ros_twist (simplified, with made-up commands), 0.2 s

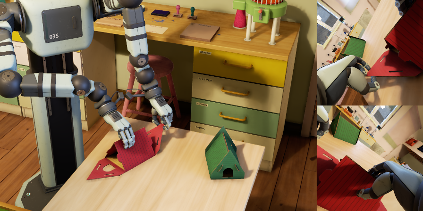R 535 73 71, 20 16 -97, 96 16 22, 39, tips 12 6 105, 19 56 106, 3 58 105, -11 60 102. L 479 231 51, 1 1 -100, -96 -29 -2, 10, tips 14 -24 90, 15 -57 91, 6 -36 62, -8 -34 54. Base. Camera 1829 -471 1046, -77 39 -51, 45 89 1

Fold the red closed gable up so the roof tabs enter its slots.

right_twist: {linear: {x: 0.000, y: 0.000, z: 0.000}, angular: {x: 0.00, y: 0.00, z: 0.00}}
right_gripper: {position: 0.024}
right_thumb: {thumb_x: 0.000, thumb_y: 0.000, thumb_z: 0.000}
right_index: {index_x: 0.000, index_y: 0.000, index_z: 0.000}
right_middle: {middle_x: 0.000, middle_y: 0.000, middle_z: 0.000}
right_ring: {ring_x: 0.000, ring_y: 0.000, ring_z: 0.000}
left_twist: {linear: {x: 0.000, y: 0.000, z: 0.000}, angular: {x: 0.00, y: 0.00, z: 0.00}}
left_gripper: {position: 0.000}
left_thumb: {thumb_x: 0.000, thumb_y: -0.008, thumb_z: -0.006}
left_index: {index_x: 0.001, index_y: 0.010, index_z: -0.006}
left_middle: {middle_x: 0.000, middle_y: 0.000, middle_z: -0.006}
left_ring: {ring_x: 0.000, ring_y: 0.000, ring_z: 0.000}
cmd_vel: {linear: {x: 0.000, y: 0.000}, angular: {z: 0.00}}
